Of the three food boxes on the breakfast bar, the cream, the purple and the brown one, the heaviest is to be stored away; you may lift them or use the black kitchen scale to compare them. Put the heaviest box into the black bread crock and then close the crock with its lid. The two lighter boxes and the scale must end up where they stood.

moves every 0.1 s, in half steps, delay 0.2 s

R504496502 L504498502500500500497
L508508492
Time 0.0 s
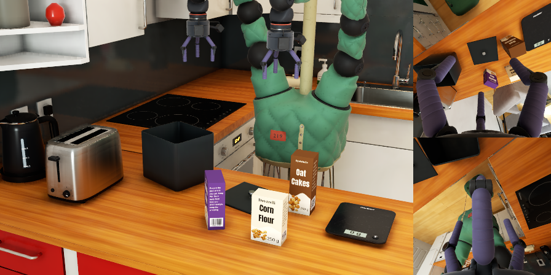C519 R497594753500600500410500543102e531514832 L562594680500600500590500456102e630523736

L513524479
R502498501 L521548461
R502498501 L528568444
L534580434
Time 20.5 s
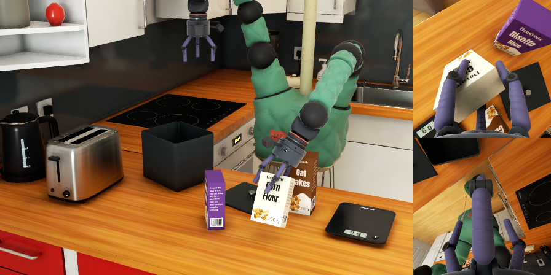C519 R497594753500600500410500543102e531514832 L548657610446582480425463555058e619581696

hold
L528494501502502496500
L554492501507504494500
L587492500512506492500
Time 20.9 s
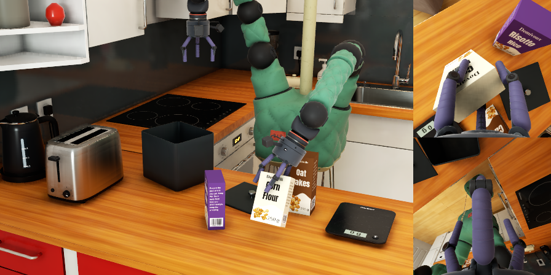C519 R497594753500600500410500543102e531514832 L548658610446582481425464556058e620580696

L607492504517508492500
L620492505517508490500
L622490510518510488500
L621490517518510488500
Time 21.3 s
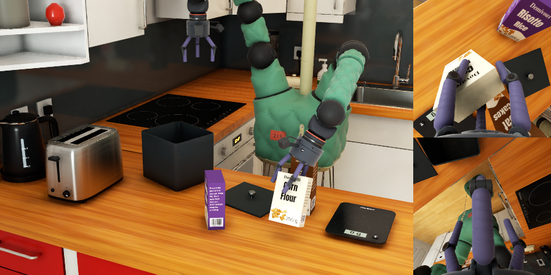C519 R497594753500600500410500543102e531514832 L566657610450586491426462555058e627580694

L622492524519510486500
L621492532520508489500
L617494541521508487500
L613494552520510489500
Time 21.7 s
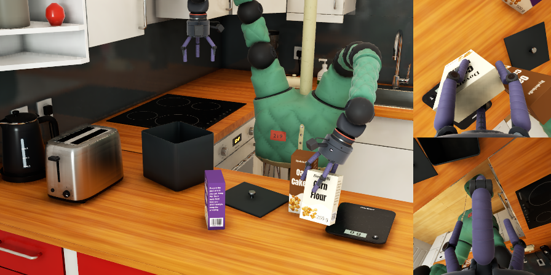C519 R497594753500600500410500543102e531514832 L587656613456590504426461555058e636580693

L608498559519510486500
L601510560518510488500
L586522554517508490500
L558532538512506492500
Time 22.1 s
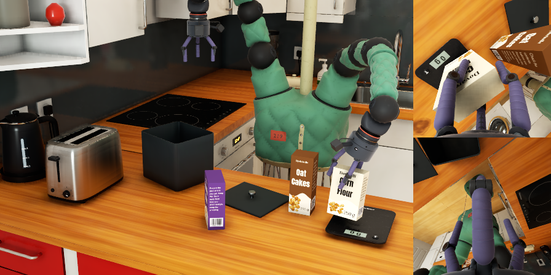C519 R497594753500600500410500543102e531514832 L607657622463591517426460554058e645575694

L526532520509504495519
L507524509
hold
hold
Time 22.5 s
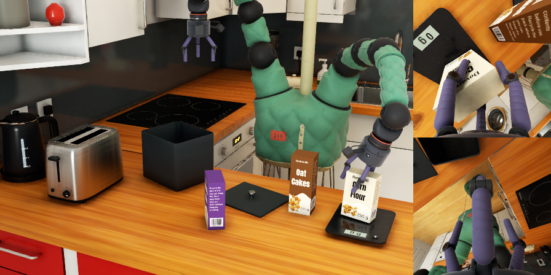C519 R497594753500600500410500543102e531514832 L614662626467591523426459554059e648577694

hold
hold
hold
L498496504
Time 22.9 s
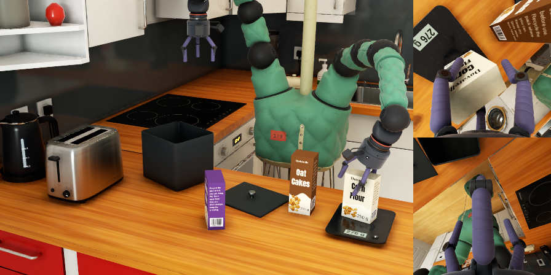C519 R498594753500600500410500543102e531514832 L614663626467591523426459554077e648578694

hold
hold
hold
hold
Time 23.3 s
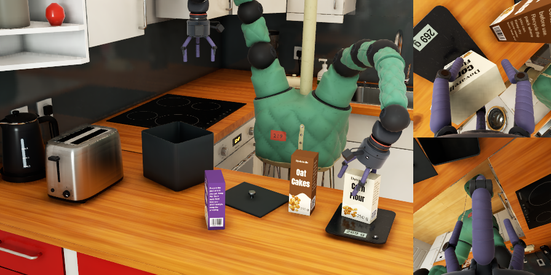C519 R497594753500600500410500543102e531514832 L614663626467591524426459554077e648578694

hold
L498496504
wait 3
L497496503500504500491
L496496500500508500476
hold
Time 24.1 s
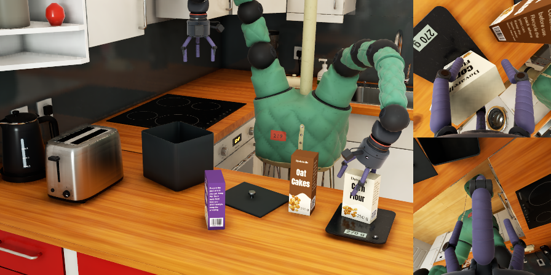C519 R497594753500600500410500543102e531514832 L614663626467591524426459554077e648578694

hold
hold
hold
hold
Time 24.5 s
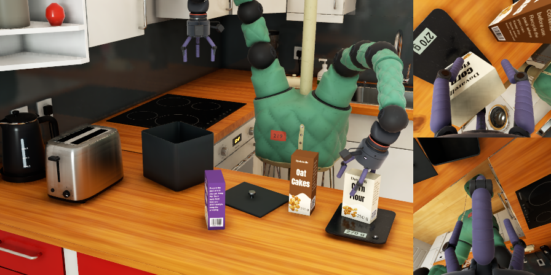C519 R497594753500600500410500543102e531514832 L613663626468591525428459556073e647579693

L500494504
L498480504500500500500
L498464504500500500490
L501454503
